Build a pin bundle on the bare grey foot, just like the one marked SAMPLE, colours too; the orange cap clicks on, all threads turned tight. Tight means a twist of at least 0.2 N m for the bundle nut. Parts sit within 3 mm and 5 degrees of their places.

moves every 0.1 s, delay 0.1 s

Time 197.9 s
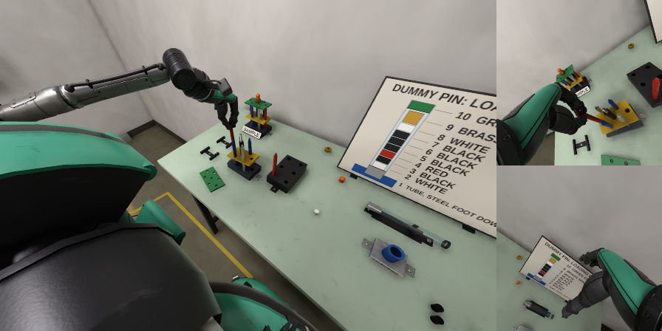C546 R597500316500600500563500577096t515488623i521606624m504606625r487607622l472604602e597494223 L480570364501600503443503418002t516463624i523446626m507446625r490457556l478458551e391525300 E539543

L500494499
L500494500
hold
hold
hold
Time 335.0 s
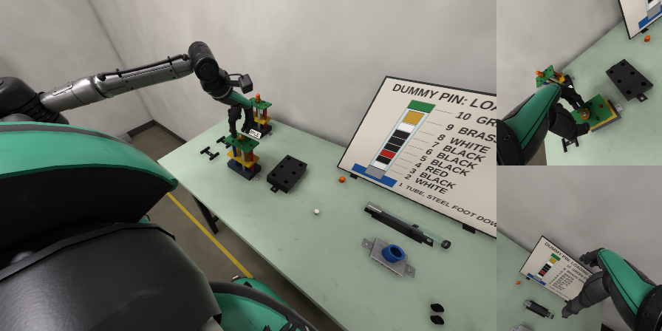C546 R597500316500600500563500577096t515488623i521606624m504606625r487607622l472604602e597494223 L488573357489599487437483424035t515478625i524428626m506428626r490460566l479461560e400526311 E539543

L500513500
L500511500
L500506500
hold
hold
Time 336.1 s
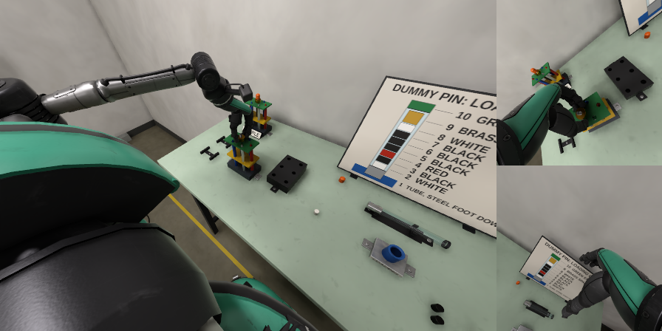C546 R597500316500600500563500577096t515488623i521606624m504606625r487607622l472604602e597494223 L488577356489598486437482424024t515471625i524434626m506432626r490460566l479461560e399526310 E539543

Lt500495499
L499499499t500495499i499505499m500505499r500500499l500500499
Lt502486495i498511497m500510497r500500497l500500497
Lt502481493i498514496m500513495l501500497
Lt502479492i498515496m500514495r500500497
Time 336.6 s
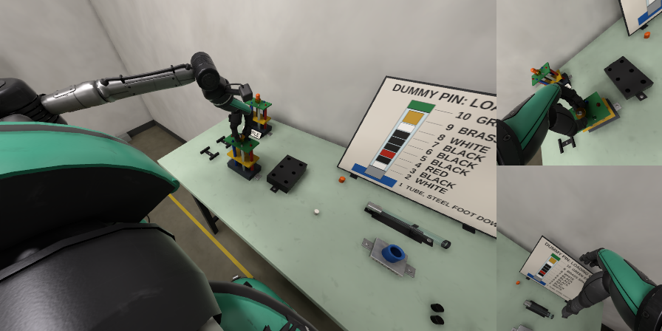C546 R597500316500600500563500577096t515488623i521606624m504606625r487607622l472604602e596494223 L488577356489598486437482424019t515467624i524435625m506433626r490460564l479461558e399526310 E539543

Lt502481493i498513497m499512496r500500497l501499497
Lt502480493r500500497
L497499497t503478491i497514495m499513495r500500497
L496498495t503475490i497516494m500514494r500500497l500500498
L496499495t503475489m500516493l500500498
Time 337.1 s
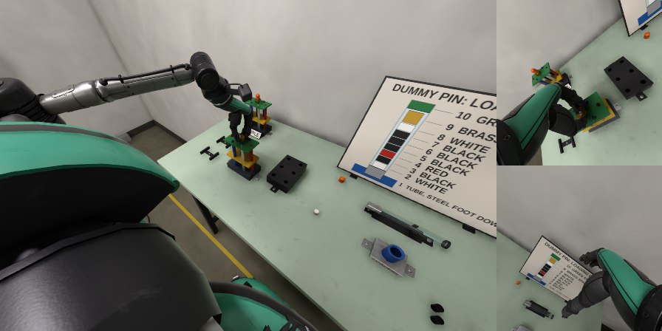C546 R597500316500600500563500577096t515488623i521606624m504606625r487607622l472604602e596494223 L487577356489599486437483424017t515466623i524435626m505433626r491460560l479460555e399525310 E539543

L496499495500500501500t503477491i497518494r500499497l500500498
L496499496500503501500l500499498
L497500497500506501500t503480492i497520493m500518492
L497501497500510500500t502484493i497518494m500517493r499499499
L496501497500513500500
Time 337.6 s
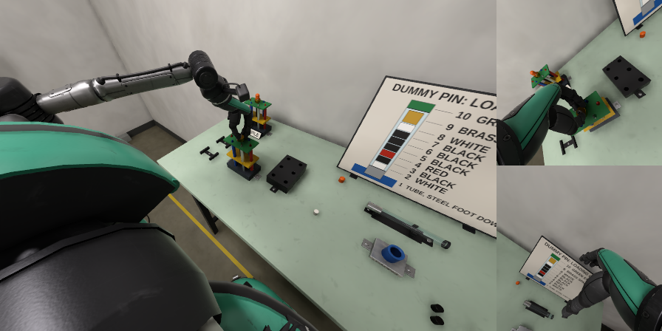C546 R597500316500600500563500577096t515488623i521606624m504606625r487607622l472604602e596494223 L487576356488598487433482428011t516458621i525434626m506432626r491459557l479459552e398525309 E539543

L496501497500515500500t502483492r499498499l500499499
L496501497500516500500
L496501498500516500500
L496501498500516500500
L496501498500516500500
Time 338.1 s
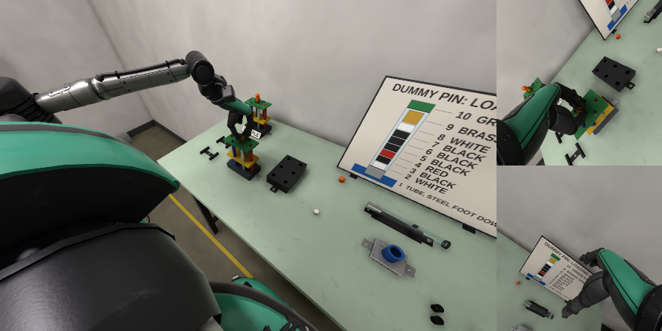C546 R597500316500600500563500577096t515488623i521606624m504606625r487607622l472604602e596494223 L487576356485598491416483449011t517458621i525433626m506431626r490458556l478458551e398525309 E539543

L496501498500516500500
L496501499500516500500
L496501499500516500500
L496501499500516500500
L496501499500515500500t498484493
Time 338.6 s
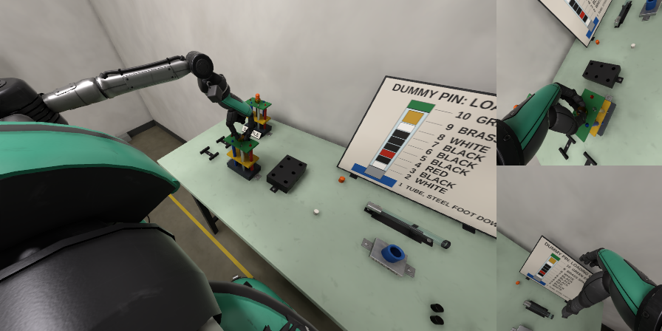C546 R597500316500600500563500577096t515488623i521606624m504606625r487607622l472604602e596494223 L486576356483598496405483474011t518458621i525432626m506432626r490458556l478458551e399526310 E539543

L496501499500512500500
L496501499500508500500
hold
L496501499500502500500
hold
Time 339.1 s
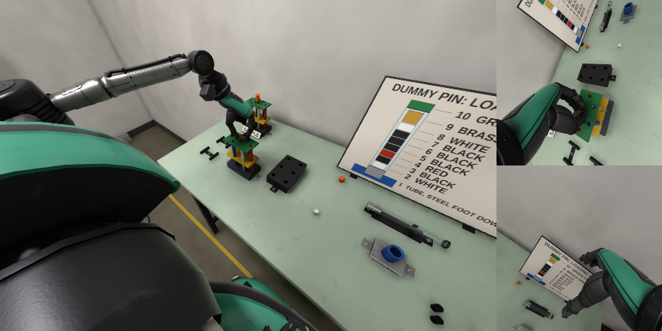C546 R597500316500600500563500577096t515488623i521606624m504606625r487607622l472604602e596494223 L486576357482598498402482488011t519458621i525432626m505432627r490458556l478458551e400527312 E539543

Lt496484492
hold
hold
Lt495484492
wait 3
Lt494484493
hold
hold
L496501500500504500500t493484492
L496501500500508500500
L496501500500509500500
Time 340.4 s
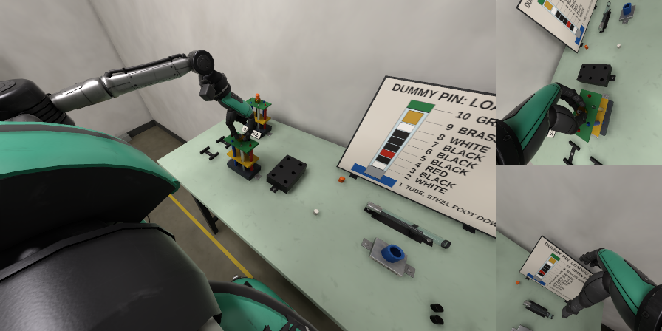C546 R597500316500600500563500577096t515488623i521606624m504606625r487607622l472604602e596494223 L486576357482598499402482491011t518458621i525432626m505431627r490458556l478458551e401527312 E539543

L496501500500509500500
L496501501500509500500
L496501501500509500500t492484492
hold
hold
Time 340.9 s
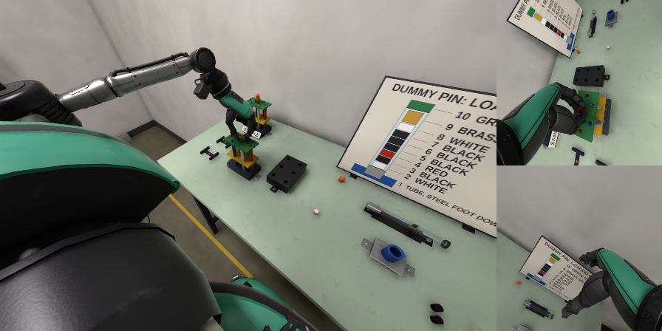C546 R597500316500600500563500577096t515488623i521606624m504606625r487607622l472604602e596494223 L486576357482598501402482505011t518458621i525433626m505431627r490458556l478458551e402528314 E539543

hold
hold
Lt490484492
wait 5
L500502501500494500500t495492497i498509498m501509497
L502502501500487500500t501500500i500501500m500501500
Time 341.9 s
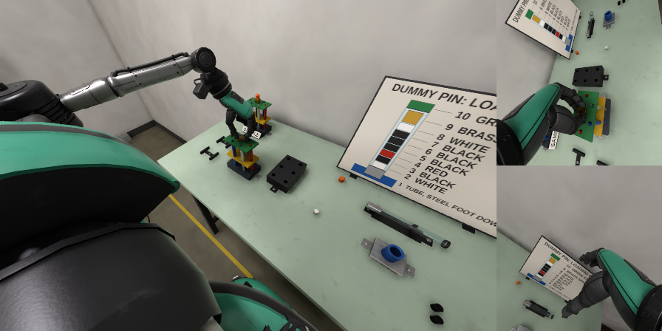C546 R597500316500600500563500577096t515488623i521606624m504606625r487607622l472604602e596494224 L486576357482598501402482505011t518458621i525434626m505432627r490458556l478458551e402528314 E539543

L502502501500490499500t501500500i500498500m500499500
L501502501500496499500t501501500i500498500m500497500
L501500500t500502500i500497500m500497500
L501497500t500503500i500497500m500497500
L500492500t499512501i499496499m500496499r500500503l500501503
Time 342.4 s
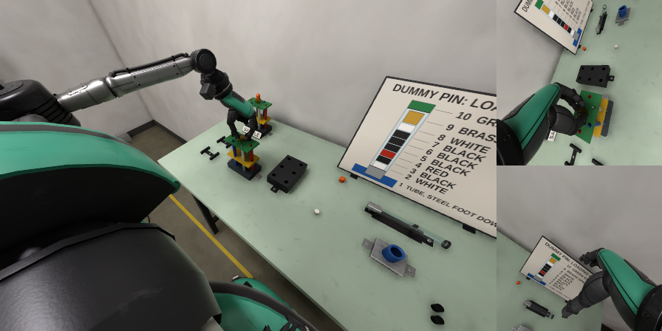C546 R597500316500600500563500577096t515488623i521606624m504606625r487607622l472604602e597494223 L487576357482598499402482493016t518461622i525431626m505429627r490458556l478458551e402528313 E539543

L500488499t498514502i499499499m501499499r500501504
L499490499m501502499r500502507l501502506
Li499501500l500501503
Lt499503501r500500504l500500503
Lm501501500r500500502l500500502
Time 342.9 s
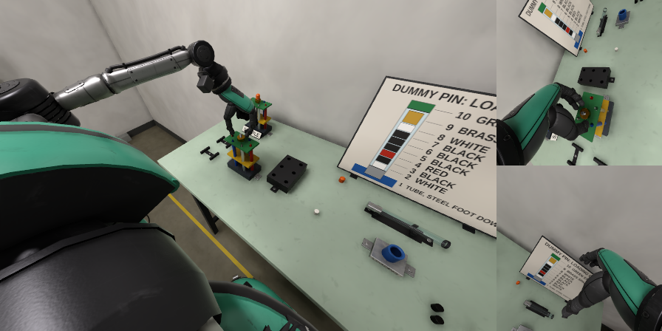C546 R597500316500600500563500577096t515488623i521606624m504606625r487607622l472604602e597494223 L487572357483598499402483493031t516475624i524429625m506429626r490460563l478460556e402527313 E539543

Lr500500502
hold
L501495500i500501500r500500502l501500501
L502486499
L511482497500502500500
L527487494500505499500l500501501
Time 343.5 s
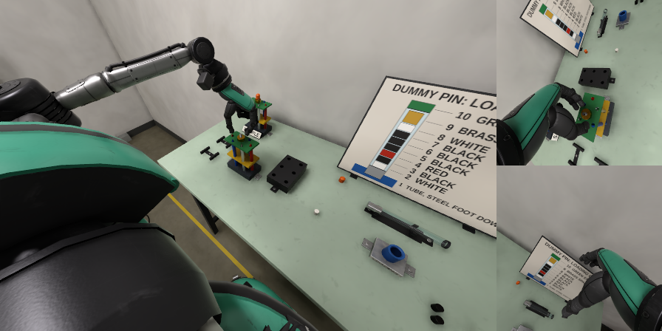C546 R597500316500600500563500577096t515488623i521606624m504606625r487607622l472604602e597494223 L488569356483599499402483493032t516477624i524430626m507430626r490459566l479460559e403528315 E539543

L541494491500508498500e525511522
L548497489499509497500e531509524
L551499488499509497500e536510524
L551500488500509497500
L551500488500510497500
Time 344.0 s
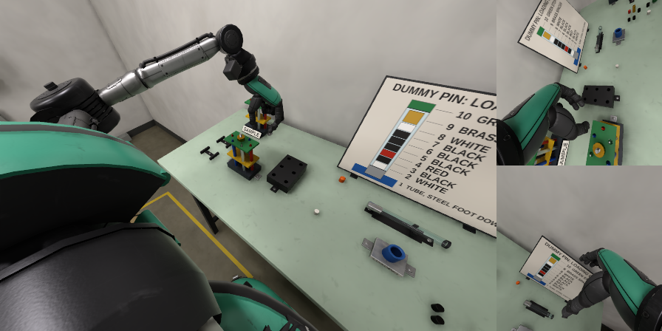C546 R597500316500600500563500577096t515488623i521606624m504606625r487607622l472604602e596494223 L508566352486599500401486507032t516477624i524430626m507430626r490459566l478461560e416532324 E539543

L551499488500510497500
L551499488500510496500
L551500488500509496500
L551500488499509496500e545502509
L551499488500509497500
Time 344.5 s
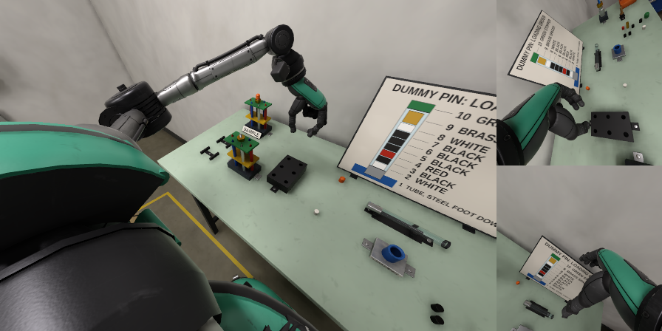C546 R597500316500600500563500577096t515488623i521606624m504606625r487607622l472604602e597494223 L539566344492600501404492526032t516477624i524430626m507430626r490459566l478461560e445538334 E539543

L551499488500509497500
L551500488500510496500
L548503489500509496500
L543508490500508497500
L534517493500506497500
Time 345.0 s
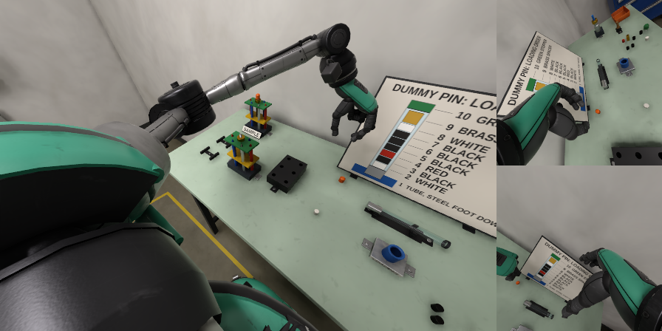C546 R597500316500600500563500577096t515488623i521606624m504606625r487607622l472604602e596494223 L565567338497600500409497542032t516477624i524430626m507430626r490459566l478461560e470539332 E539543

L523528495500504498500
L513539498500502498500
L505547500e500518496
L501550500e497518496
L499549501e497519495
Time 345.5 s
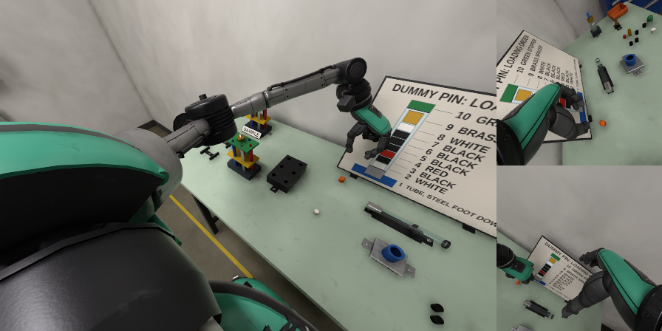C546 R597500316500600500563500577096t515488623i521606624m504606625r487607622l472604602e597494223 L575586336500600500412500547032t516477624i524430626m507430626r490459566l478461560e475547329 E539543

L499541500e499517495
L499530500e500512497
L500518500
hold
hold
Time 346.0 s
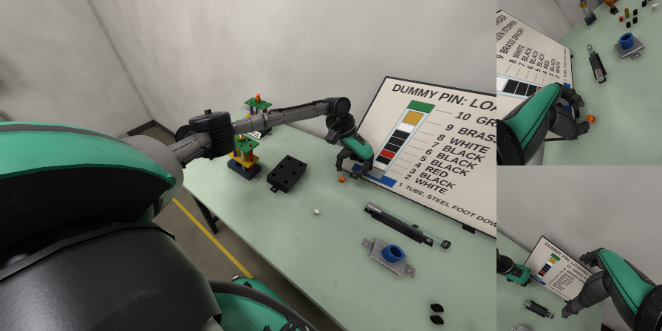C546 R597500316500600500563500577096t515488623i521606624m504606625r487607622l472604602e596494223 L575603336500600500412500547032t516477624i524430626m507430626r490459566l478461560e475553327 E539543

L499499500
hold
hold
hold
L499505502
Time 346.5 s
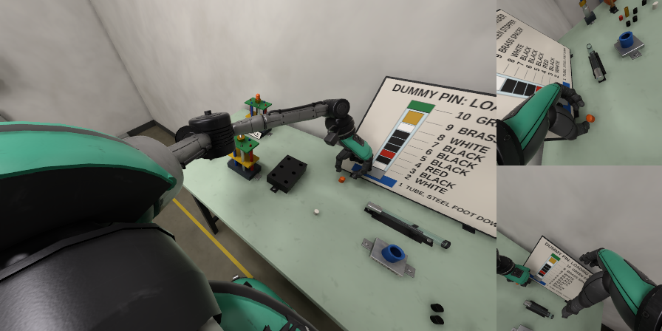C546 R597500316500600500563500577096t515488623i521606624m504606625r487607622l472604602e597494223 L575603336500600500412500547032t516477624i524430626m507430626r490459566l478461560e475553328 E539543

L498512503500501501500
L499517502
L500517501
L500516500
L500513500
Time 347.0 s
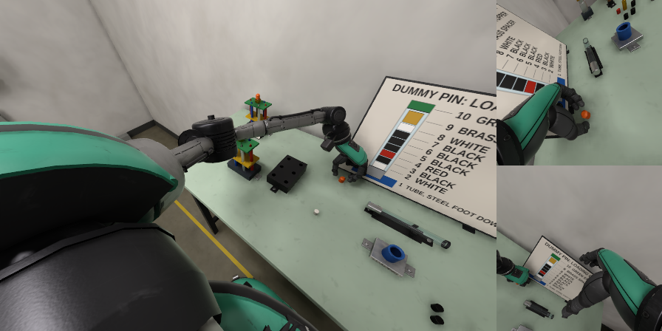C546 R597500316500600500563500577096t515488623i521606624m504606625r487607622l472604602e596494223 L574610337499600500412499548032t516477624i524430626m507430626r490459566l478461560e476555326 E539543

L499507500
hold
L500500500
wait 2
Lt499497500i500503500m500504500
Lt499495500i500505500m500506500
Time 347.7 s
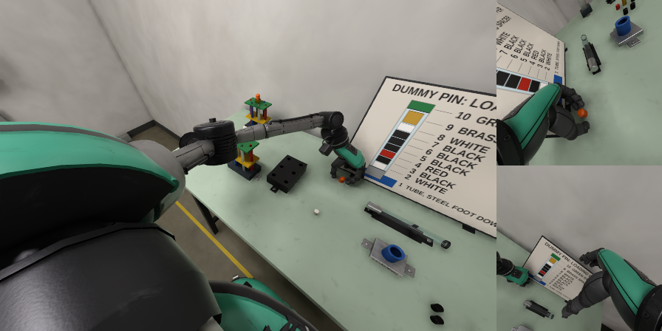C546 R597500316500600500563500577096t515488623i521606624m504606625r487607622l472604602e596494223 L574613337499600500412499548032t516476624i524430626m507430626r490459566l478461560e476556325 E539543

Li500506500m500506500
Lt500495500i500506500m500506500
Lt500496500i500506500m500506500
Lt500496500i500506500m500506500
Lt500496500i500506500m500506500
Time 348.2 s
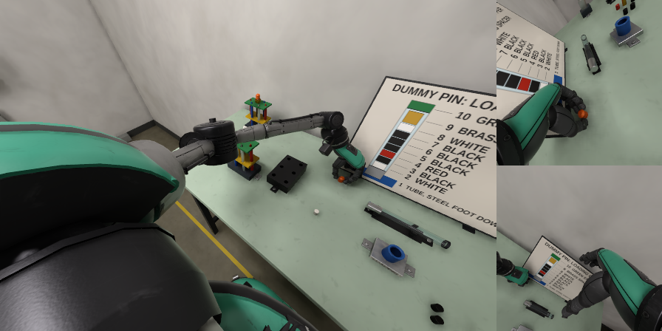C546 R597500316500600500563500577096t515488623i521606624m504606625r487607622l472604602e597494223 L574613337499600500412499548014t515469624i524440626m507440626r490459566l478461560e476556325 E539543

Lt501500500i500506500m500506500
Lt501494498i499503498m499503498r500500499
Lt502482494i498507497m499507496r500500497l501499498
Lt503471489i497511495m499510494
Lt503470487i497514494m499512493r500500497l501500497
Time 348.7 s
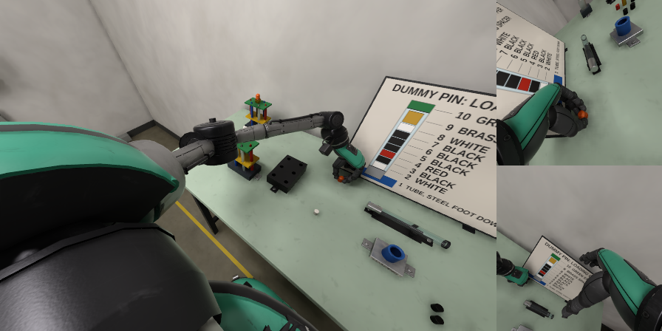C546 R597500316500600500563500577096t515488623i521606624m504606625r487607622l472604602e597494223 L574613337499600500412499548010t515468624i523442625m506443625r490459565l479461559e476556325 E539543

Lt503472488i497516493m499513493r500500497l501500497
hold
Lt502473489r500500497l500500498
Lr500500497l500500498
Lt501480493i498513496m501510496l500500498
L500498499t501481494i499512496m501509496r500499497l500499498
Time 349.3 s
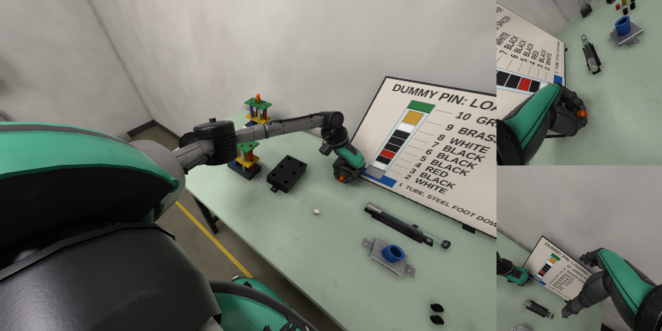C546 R597500316500600500563500577096t515488623i521606624m504606625r487607622l472604602e597494223 L574613337499600500412499548008t515466624i523442625m505444625r490460560l479460554e476556325 E539543

L500488499t500481493l500499498
L500476500r500499498
L500463500
L499453500t501479492m499510495r500499499l500499499
L499447500t502478492i497512495m499511495e497477508
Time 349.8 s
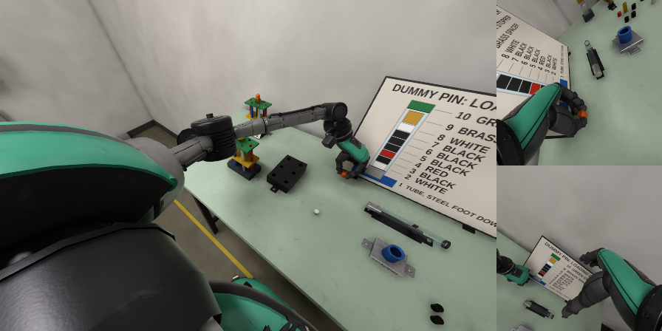C546 R597500316500600500563500577096t515488623i521606624m504606625r487607622l472604602e597494223 L574604337499600500412499548009t514467624i525443626m506443626r490459557l478459552e475553327 E539543

L500445500m499511494e500476507
L499445500500500500500t502476491i497513495m500512494r499499499e502476506
L497448500t503476490e501478505
L489456502t503475490
L478468504499499500500i496513494
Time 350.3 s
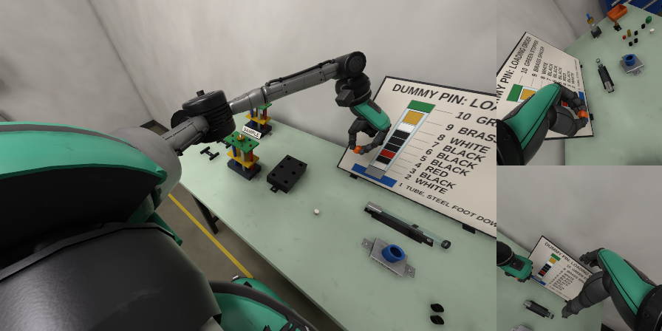C546 R597500316500600500563500577096t515488623i521606624m504606625r487607622l472604602e596494223 L573575337500600501412500548008t514466624i525443625m507443625r490457556l478458551e475541331 E539543

L463481508500498500500t503473489i496514494m498514493
L453492510500497500500t503472488i496515494
L447498511
L446500512499498501500e450500500
L446501512499497501500e450497497
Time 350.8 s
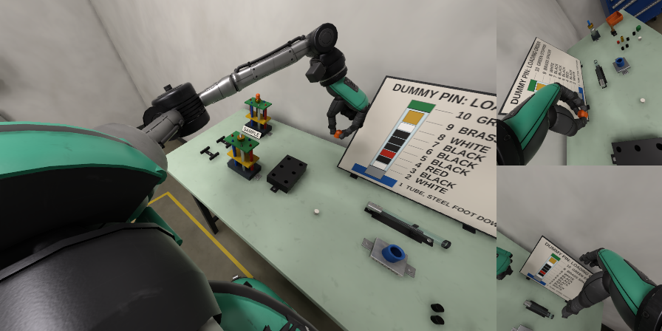C546 R597500316500600500563500577096t515488623i521606624m504606625r487607622l472604602e597494223 L554566342500600501411500545008t514466624i525443625m506443626r489457556l478458551e456540334 E539543

L446501512
L446501512500498500500
L446500512500497500500
L446500512499497501500
L446501512499497501500
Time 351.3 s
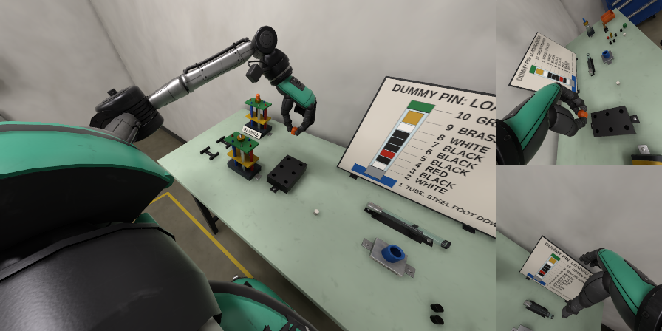C546 R597500316500600500563500577096t515488623i521606624m504606625r487607622l472604602e597494223 L525566348500600501408500540008t514466624i525444625m506443626r489457556l478458551e430538330 E539543

L446501512t505473488i495515493m499514492
L446500511500498500500
L448500511500497500500
L453501510
L468505507499499501500
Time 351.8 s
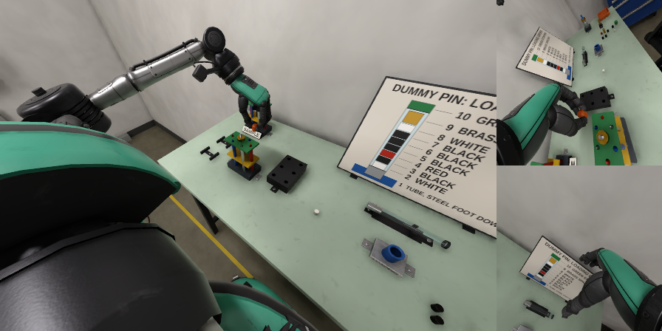C546 R597500316500600500563500577096t515488623i521606624m504606625r487607622l472604602e597494223 L497566355500600501407500535008t515466624i523442626m506443625r489457556l478458551e408532319 E539543

L484509504499499501500
L495508502
L499503501
Lt502473489i497517493
hold
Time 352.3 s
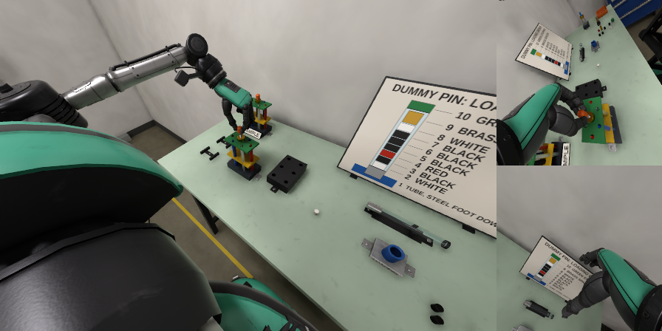C546 R597500316500600500563500577096t515488623i521606624m504606625r487607622l472604602e597494223 L488569357500600500406500534008t516466624i523442626m506443625r489457556l478458551e404529315 E539543

hold
hold
L499500501500500499500
L499501501
L499503501
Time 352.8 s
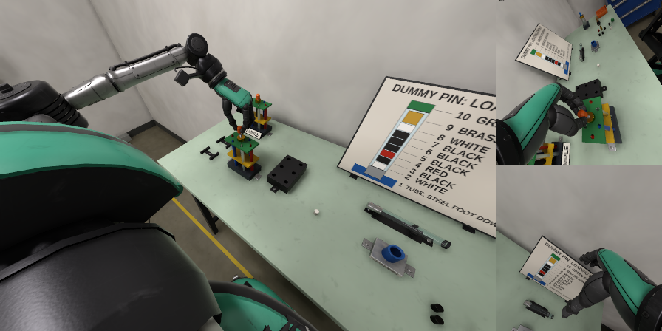C546 R597500316500600500563500577096t515488623i521606624m504606625r487607622l472604602e597494223 L488569357500600500406500534008t516466624i523442626m506443625r489457556l478458551e404529315 E539543

L500504500
L500505500t501473489m500513494
L500505500
L500505500
L500506499
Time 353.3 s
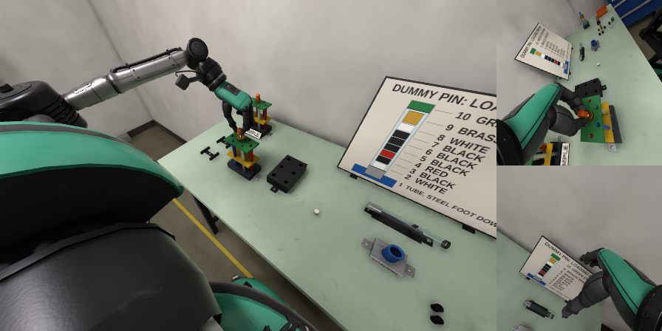C546 R597500316500600500563500577096t515488623i521606624m504606625r487607622l472604602e597494223 L488571358501600500406501534009t515466624i523442626m507443626r489457556l478458551e403529315 E539543

L499507500
L499507501
L499506501501500500500
L499506500
L500500501500500500500
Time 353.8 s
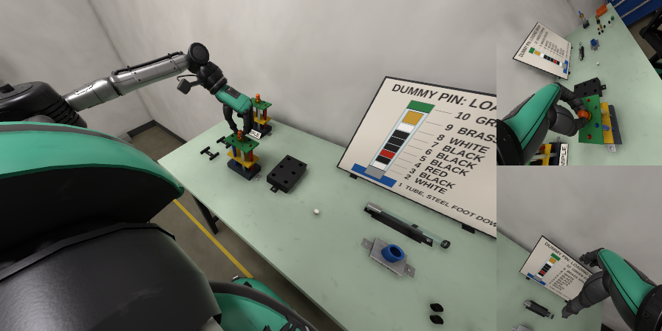C546 R597500316500600500563500577096t515488623i521606624m504606625r487607622l472604602e597494224 L488573358501600501406501534009t514466624i523442626m507443626r489457556l478458551e403529315 E539543

L499500501
hold
L499500501
hold
hold
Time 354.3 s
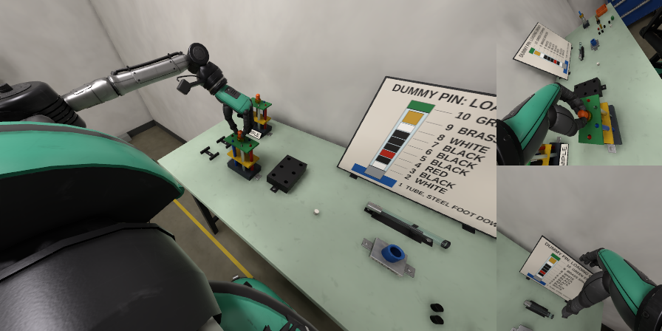C546 R597500316500600500563500577096t515488623i521606624m504606625r487607622l472604602e597494224 L488573357501600500406501534009t514466624i523442626m507443626r489457556l478458551e403529314 E539543

hold
L498499501
L498498501
L499497501t503473489m498515492
hold
L499496501
hold
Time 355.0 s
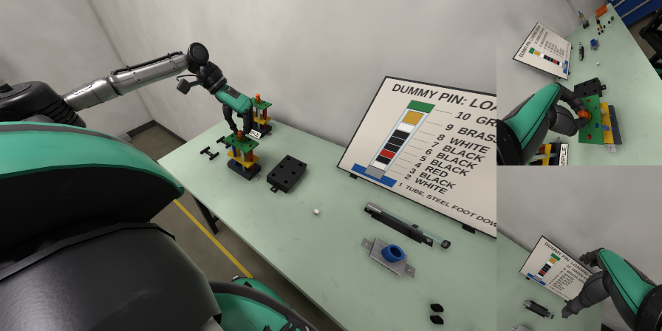C546 R597500316500600500563500577096t515488623i521606624m504606625r487607622l472604602e596494223 L488573357501600500406501534009t514466624i523442626m507442626r489457556l478458551e403529314 E539543

hold
L500500500500500500500
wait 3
Lt502483494i499510496m499509495
Lt500497499i500502499m500502499
Lt500501500i500499500m500499500
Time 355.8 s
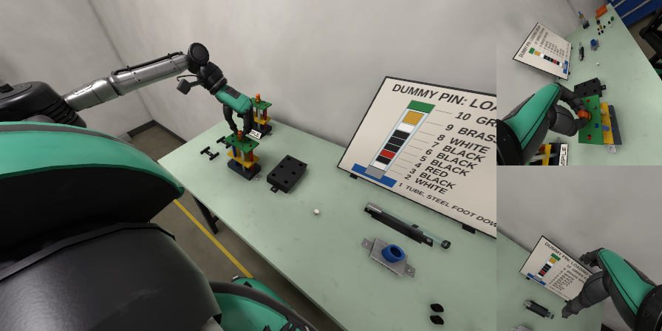C546 R597500316500600500563500577096t515488623i521606624m504606625r487607622l472604602e597494223 L488573357501600500406501534010t514467624i524442626m507442626r489457556l478458551e403529314 E539543

Lt500501500i499498500m500498500
Lt500502500i499498500m500498500
Lt500502500i499498500m500498500
Lt500506500i500493500m500492500r500501502l500501502
Lt501504500i500493499r500501504l501503503
Li501496500m500495500r501503505l501502505
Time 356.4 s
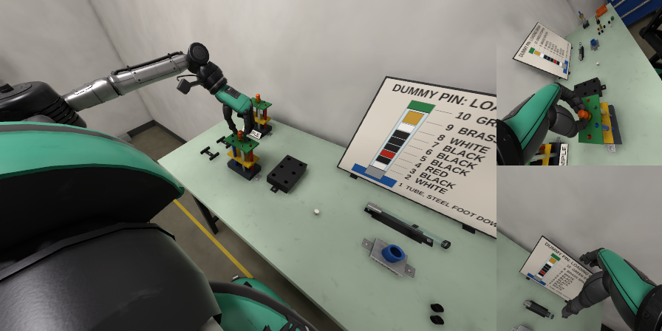C546 R597500316500600500563500577096t515488623i521606624m504606625r487607622l472604602e597494223 L488573357501600500406501534018t514471624i523437626m507438626r490458556l478459551e403529314 E539543

Lt501500500r500501506
Lr500500504
Lr500499503l500500502
Lr500500502
Lr500500502l500500502
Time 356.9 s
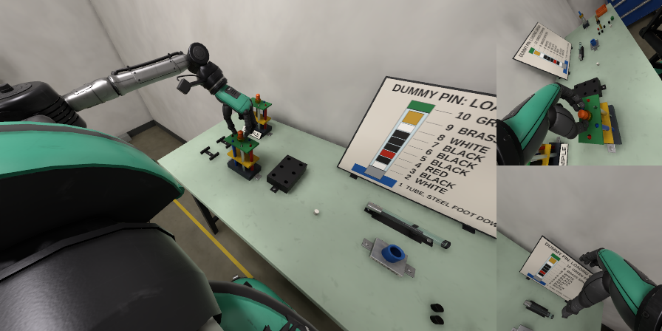C546 R597500316500600500563500577096t515488623i521606624m504606625r487607622l472604602e597494223 L488573357501600500406501534025t515473624i524433626m507433626r490459564l478461557e403529314 E539543

hold
L499496500t500504500i500496499m499496499r500500501l501500502
L499486500t500510500i500490499m499491499
L499476500t500515500i500485500m500486500
L500468497t500514500i500486500m500486500
L500463493m500491500
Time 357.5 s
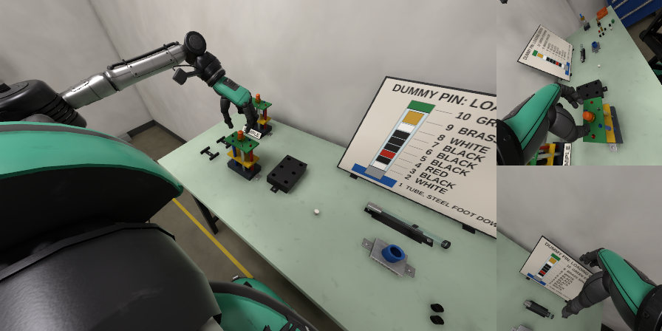C546 R597500316500600500563500577096t515488623i521606624m504606625r487607622l472604602e597494223 L488566357501600500406501534048t515484624i524421625m506422625r490459566l479461560e403528314 E539543

L500464487
L501470483
L501478485
L500486490
L500494496
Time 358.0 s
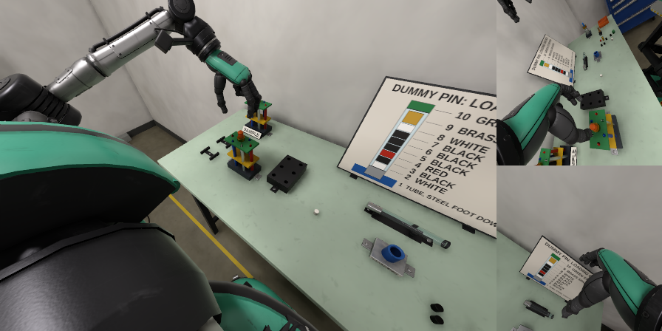C546 R597500316500600500563500577096t515488623i521606624m504606625r487607622l472604602e597494223 L488551351501600500406501534060t515491624i524416625m506416625r490459566l479461560e403527314 E539543

L500498499
hold
hold
hold
hold
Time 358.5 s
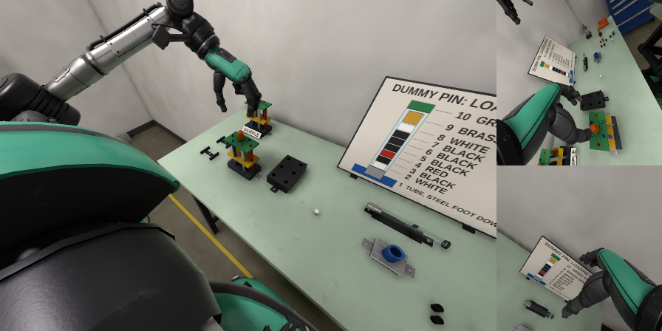C546 R597500316500600500563500577096t515488623i521606624m504606625r487607622l472604602e597494223 L488550350501600500406501534060t515491624i524416625m506416625r490459566l479461560e403526314 E539543

hold
hold
hold
hold
hold
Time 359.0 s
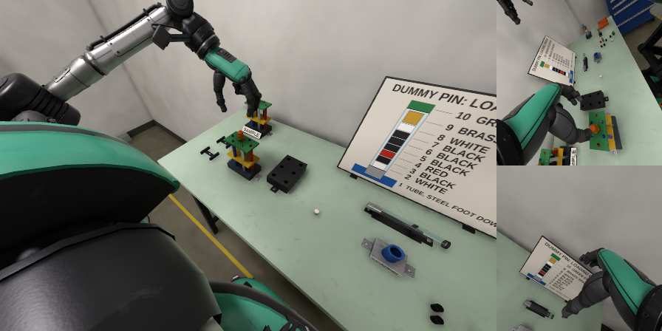C546 R597500316500600500563500577096t515488623i521606624m504606625r487607622l472604602e597494223 L488550350501600500406501534060t515491624i524416625m506416625r490459566l479461560e403526314 E539543

done
